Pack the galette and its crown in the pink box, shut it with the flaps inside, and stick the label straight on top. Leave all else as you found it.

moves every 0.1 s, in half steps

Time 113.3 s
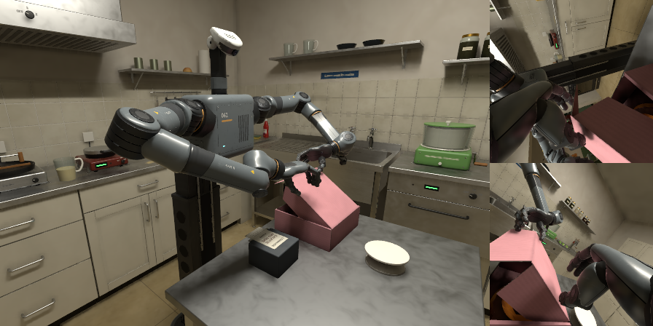C515 R547571449547585525579447531039t517519624i526573625m506574625r485574621e438515382 L562572501452545425584500446060t516492624i527415625m506415624r484415621e568507588

R627494474527508539500t500510500i499488500m500488500r501488500
R630516484534512541500t500510500i500495500m500495500r500495500
R625534494540512540500t500504500i500495500m500495500r500495500e614552523
R619544497543510534500t500504500m500497500e603586536
R610554500543510530500t501504498i500496499
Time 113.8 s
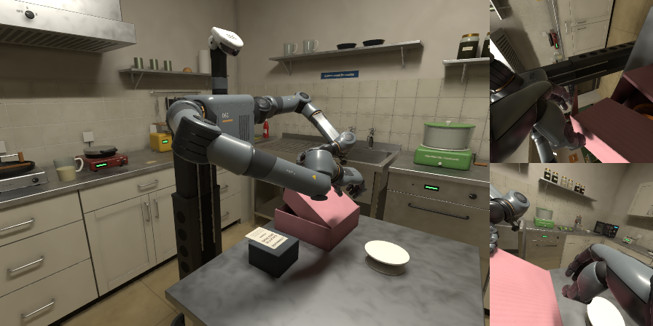C515 R581576446517583553596474511016t517530624i525562625m506562625r486562621e471522386 L563572501452545425584500446060t516492624i527415625m506415624r484415621e568507588

R600560507544508528500t500502500i500499500
R583570514544506526500
R560582520542504524500
R534586523538502520500
R506574521529502515500
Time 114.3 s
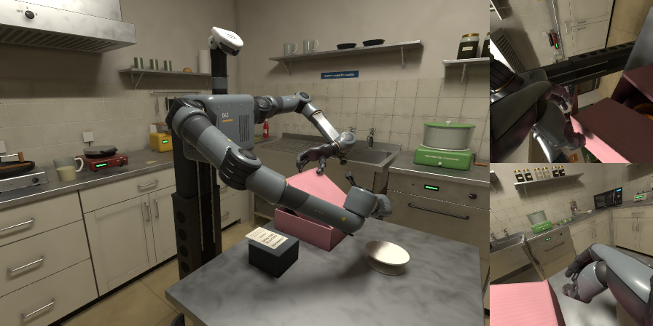C515 R601594451501558582600496502013t517532624i525561625m506561625r486562621e492544407 L563572501452545425584500446060t516492624i527415625m506415624r484415621e568507588

R493556515519502510500
R493528507
R498510502502502502500
hold
hold
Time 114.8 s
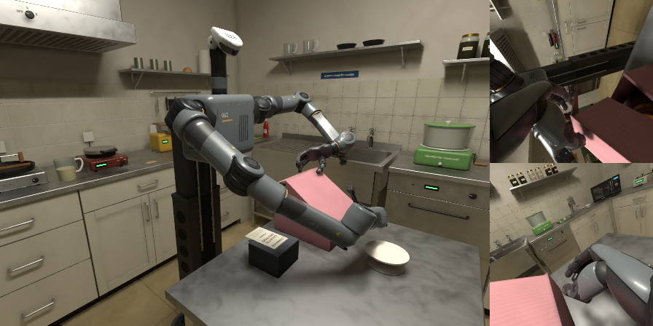C515 R600601453499550587600500501013t517532624i525561625m506561625r486562621e493550413 L563572501452545425584500446060t516492624i527415625m506415624r484415621e568507588

hold
hold
R495506506 L500506500495500493500
R491514509 L500512498489500487500
R491518511 L500514498487500485500
R491516509500500498500 L500514498485500485500
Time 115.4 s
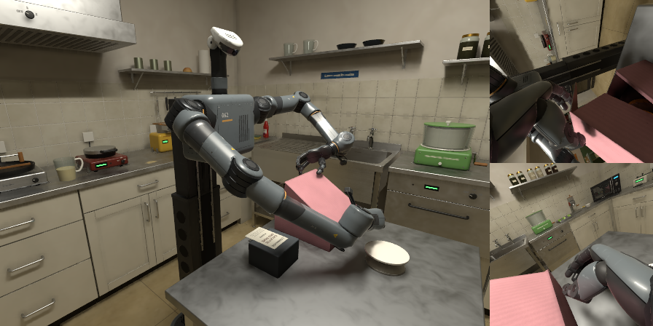C515 R599604455499550587600500501013t517532624i525561625m506561625r486562621e492551413 L563574501455544422584490446061t516492624i527414625m506415624r484415621e567507589

R491516509 L502514498485500485500
R491516507 L502516496487500487500i500501500
R495510506 L505516494491500491500
L507514493496500496500
L509514491i500502500
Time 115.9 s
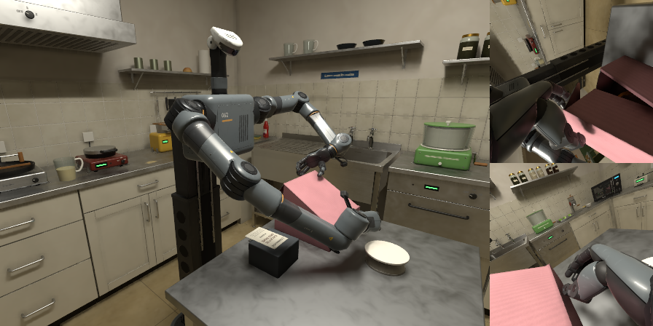C515 R597607457499550587600500501013t517532624i525561625m506561625r486562621e491553414 L564578499459540418582476448061t516492624i527414625m506415624r484415621e566507590

L509516491498500498500
L507516491
L507512493
L505506494
Li500503500
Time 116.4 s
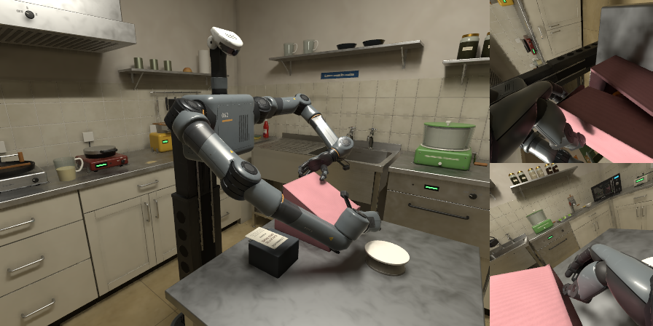C515 R597607457499550587600500501013t517532624i525561625m506561625r486562621e491553414 L566581497460540418582475448061t516492624i527414625m506415624r484415621e568510588

L500502498
hold
hold
hold
L498510502494500495500i500503501
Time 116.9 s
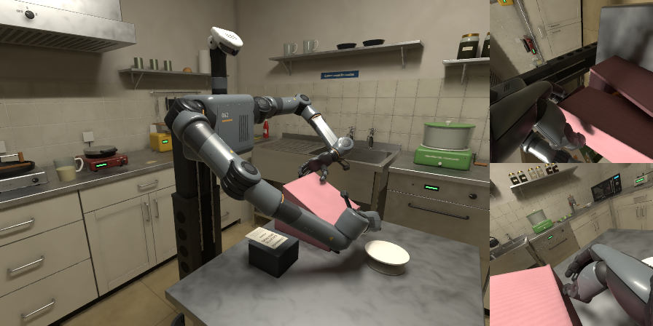C515 R597607457499550587600500501013t517532624i525561625m506561625r486562621e491553414 L566582497460539417582475448061t516492624i527415625m506415624r484415621e568510588

L495520506491500491500
L493524505491500491500
L493524505493500491500
L496526504493500491500i500502500
L496526504493500491500e498496504
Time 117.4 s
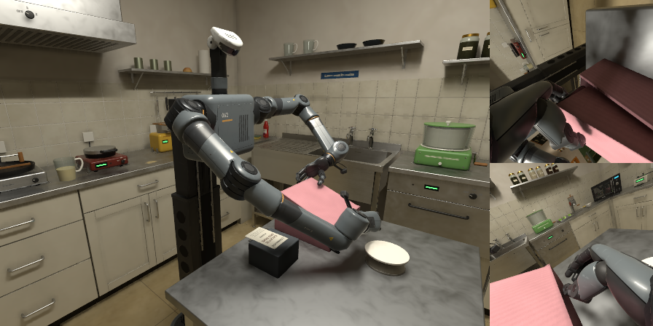C515 R597607457499550587600500501013t516532624i525561625m506561625r486562621e491553414 L564589499463536414579464450060t516492624i527415625m506415624r484415621e567511589

L496526504491500493500i500502499
L496522504494500495500
L491510507506500505500
L487496511517500516500
L487490513524500522500i500501500
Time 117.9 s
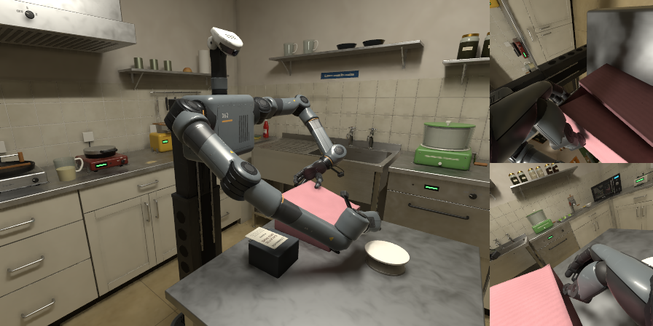C515 R597607457499550587600500501013t517532624i525561625m506561625r486562621e491553413 L562591501461538416581471449060t516492624i527417624m506415624r484415621e567511589

L487490513524500524500i500499500
L487490515524500524500
L487492515522500522500t501499500
L489504509513500513500i500499500
L493516505
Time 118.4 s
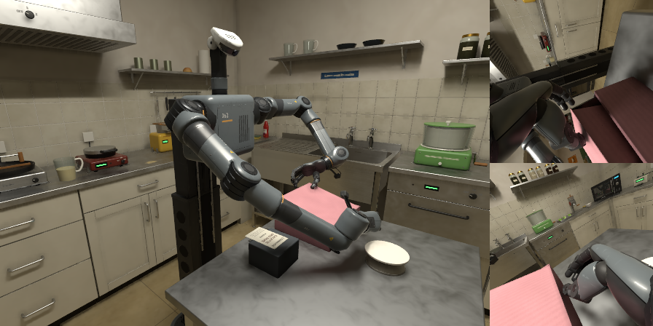C515 R597607457499550587600500501013t517532624i525561625m506561625r486562621e491553413 L559591505454545423584495446061t517492624i527415624m506415624r484415621e569513587

L496520504
L496518504
L496512502
R498500500 L498506500t500499499
hold
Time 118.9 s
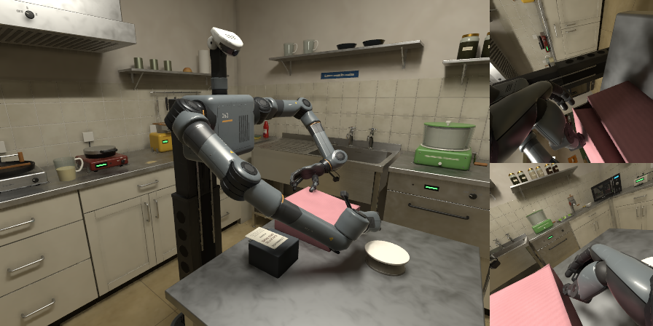C515 R597607457499550587600500501013t517532624i525561625m506561625r486562621e491553413 L558594505454544423584495446060t517492623i527415624m506415624r484415621e569515586

Lt501499500
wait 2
L500502500
L498506500
L496510500
L498510500
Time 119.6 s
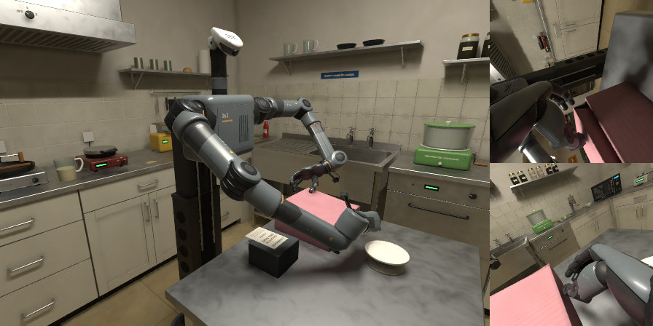C515 R597607457499550587600500501013t517532624i525561625m506561625r486562621e491553413 L558595505454544423584495446060t517492623i527415624m506415624r484415621e569515586

L498512502
L498512502
L498512502
L498510500
L498510500t500500501
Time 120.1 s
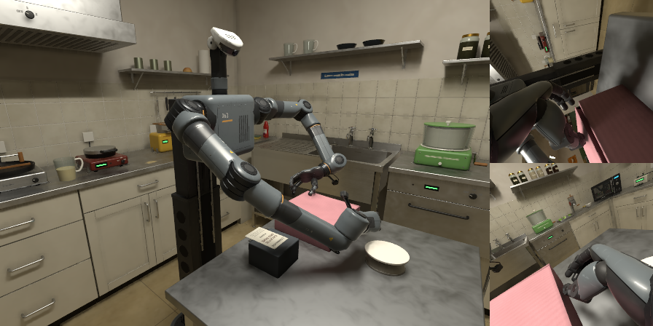C515 R597607457499550587600500501013t517532624i525561625m506561625r486562621e491553413 L557599505454544423584495446060t517491623i527415624m506415624r484415621e570517586

L500510502
L500510502
L500508500
L500506500t500500499
L498504500
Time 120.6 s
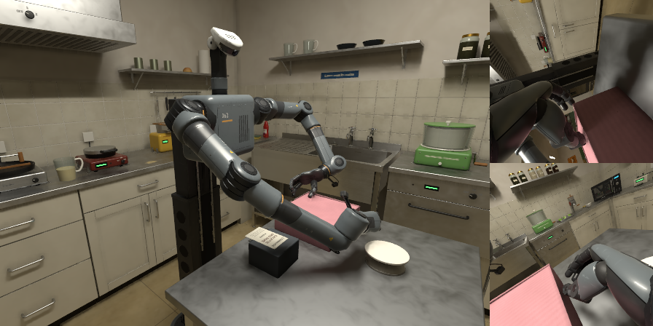C515 R597607457499550587600500501013t517532624i525561625m506561625r486562621e491553413 L557601506454544423584495446060t516491624i527415624m506415624r484415621e570519585

L498504500
hold
hold
R500496500498498500500 L500500500
R502478496492488495500 L500492500t502499500
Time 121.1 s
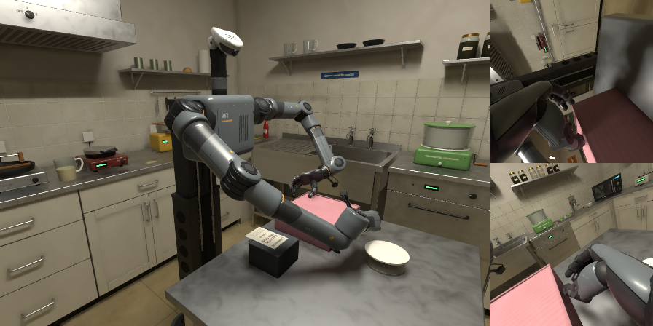C515 R597606457498551586600499503013t517532624i525561625m506561625r486562621e491553413 L557601506454545423584494446060t516492623i527415624m506415624r484415621e570519585

R505456490487478489500 L500484500
R497438488481470484500 L502476498
R485432487476462482500t500498500i500502500m500502500r500502500 L506472497
R473434487472456481500t500497500i500503500m500503500r500503500 L515472493502502502500
R461438486470452479500t500498500i500502500m500502500r500502500 L525476490505504507500
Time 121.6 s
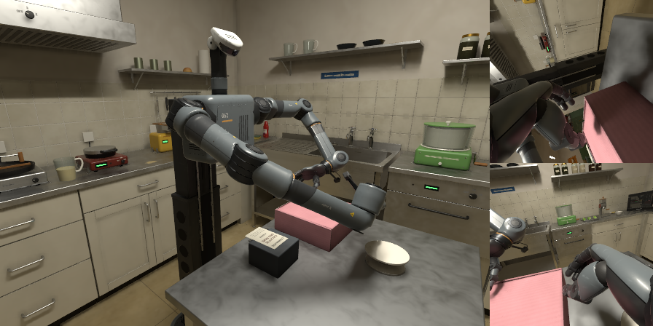C515 R592590453481570569592488537017t517530624i525563625m506564625r486564621e496540408 L560594505452545424584496445060t517491623i527415624m506415624r484415621e570516586

R451446487470450479500t500496500i500504500m500504500r500504500 L537480487507504509500
R441454488468450479500t500498500i500502500m500502500r500502500 L543484486507506509500e521504466
R429458487468448479500t500495500i500505500m500505500r500505500 L543488486507506509500e524510460
R421464489468448481500t500498500i500502500m500501500r500501500 L543494486507506507500
R411472490467448483500t500494500i501506500m500505500r500505500 L542500486507504507500
